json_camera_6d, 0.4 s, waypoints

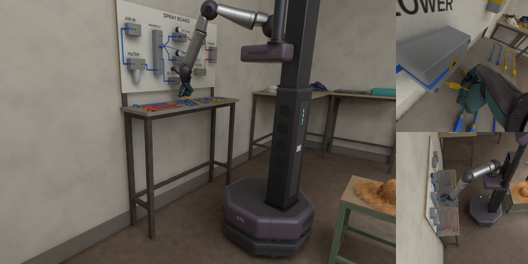R -115 -233 1610, -38 83 40, 46 -21 86, 0, tips 17 36 106, 19 53 108, 7 45 64, -10 42 57, -22 42 52. Base. Camera 996, 2 -97 -25
{"arm": {"position": [-0.115, -0.233, 1.610], "rotation": [-0.801, -0.515, 0.304, 0.461, -0.208, 0.863], "gripper": 0.000, "thumb": [0.017, 0.036, 0.106], "index": [0.019, 0.053, 0.108], "middle": [0.007, 0.045, 0.064], "ring": [-0.010, 0.042, 0.057], "little": [-0.022, 0.042, 0.052]}, "base": [0.000, 0.000, 0.000]}

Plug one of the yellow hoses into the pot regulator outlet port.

{"arm": {"position": [-0.058, -0.252, 1.589], "rotation": [-0.697, -0.644, 0.316, 0.468, -0.074, 0.881], "gripper": 0.000, "thumb": [0.018, 0.040, 0.104], "index": [0.019, 0.050, 0.106], "middle": [0.007, 0.045, 0.064], "ring": [-0.011, 0.042, 0.056], "little": [-0.021, 0.041, 0.052]}, "base": [0.000, 0.000, 0.000]}
